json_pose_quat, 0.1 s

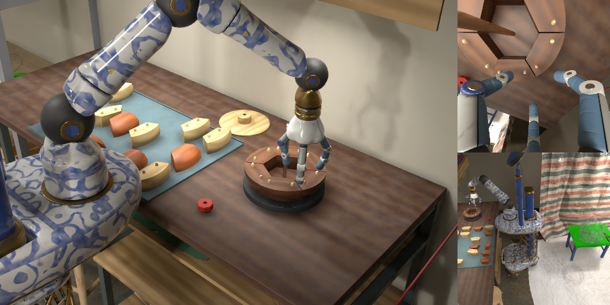R 497 -321 133, 1 1 -100, 1 -100 -1, 76, tips 0 -46 147, 40 23 147, -40 23 147. Base. Camera -479 -956 918, 62 56 -54, 67 -74 1
{"arm": {"position": [0.497, -0.321, 0.133], "rotation": [0.003, -1.000, -0.005, -0.006], "gripper": 0.076, "thumb": [0.000, -0.046, 0.147], "index": [0.040, 0.023, 0.147], "middle": [-0.040, 0.023, 0.147]}, "base": [0.000, 0.000, 0.000]}

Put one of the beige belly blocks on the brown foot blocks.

{"arm": {"position": [0.456, -0.279, 0.134], "rotation": [0.004, -1.000, -0.010, -0.005], "index": [0.039, 0.023, 0.146], "middle": [-0.040, 0.024, 0.146]}}
